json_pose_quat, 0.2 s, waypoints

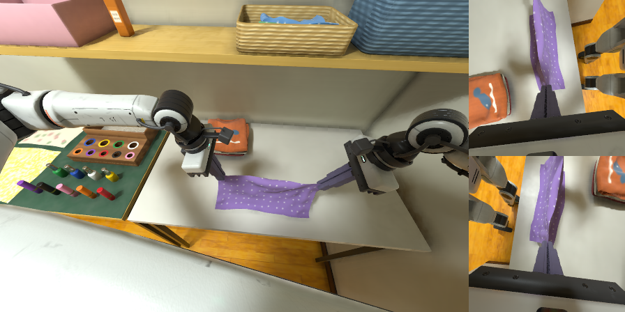R 424 -189 934, 5 28 -96, 99 14 9, 3. L 380 123 934, 11 -24 -96, -99 -14 -8, 3. Base. Head 14 52. Camera 143 18 1361, 60 15 -79, 24 -97 0
{"right": {"position": [0.424, -0.189, 0.934], "rotation": [0.072, -0.644, -0.752, -0.121], "gripper": 0.003}, "left": {"position": [0.380, 0.123, 0.934], "rotation": [0.052, 0.744, -0.655, 0.122], "gripper": 0.003}, "base": [0.000, 0.000, 0.000], "head": [0.245, 0.906]}

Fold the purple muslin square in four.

{"right": {"position": [0.439, -0.186, 0.960], "rotation": [0.066, -0.641, -0.752, -0.138], "gripper": 0.000}, "left": {"position": [0.395, 0.126, 0.960], "rotation": [0.042, 0.742, -0.655, 0.137], "gripper": 0.000}}
